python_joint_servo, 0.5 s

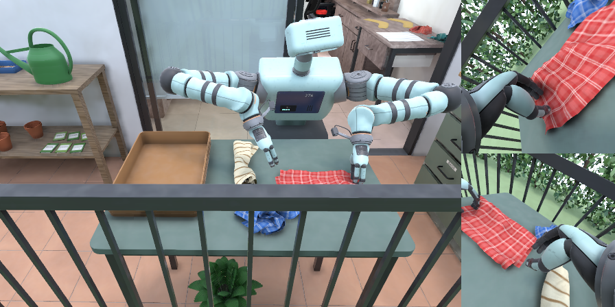R joints 116 87 -80 128 -114 59 -122, 529 -133 903, -7 37 -93, 99 17 0, 22, tips 12 22 105, 18 57 105, 3 57 105. L joints 108 72 -79 132 76 -91 116, 548 130 836, 16 -1 -99, -98 8 -16, 24, tips 13 -21 104, 17 -59 105, 3 -58 105. Torso joints 82. Base. Camera 1272 -225 1468, -81 -5 -59, -4 100 -2
right.servo_j([2.030, 1.521, -1.403, 2.237, -1.988, 1.033, -2.136])
right.gripper.move(0.022)
right.move_thumb(0.012, 0.022, 0.105)
right.move_index(0.018, 0.057, 0.105)
right.move_middle(0.003, 0.057, 0.105)
left.servo_j([1.878, 1.251, -1.387, 2.313, 1.322, -1.589, 2.029])
left.gripper.move(0.024)
left.move_thumb(0.013, -0.021, 0.104)
left.move_index(0.017, -0.059, 0.105)
left.move_middle(0.003, -0.058, 0.105)
torso.move(0.082)
base.move(0.000, 0.000, 0.000)

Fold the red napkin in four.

right.servo_j([2.031, 1.520, -1.403, 2.235, -1.987, 1.034, -2.138])
right.move_thumb(0.012, 0.021, 0.105)
right.move_index(0.017, 0.056, 0.105)
left.servo_j([1.879, 1.243, -1.383, 2.277, 1.343, -1.569, 1.993])
left.gripper.move(0.039)
left.move_thumb(0.013, -0.011, 0.104)
left.move_index(0.018, -0.064, 0.105)
left.move_middle(0.003, -0.063, 0.105)
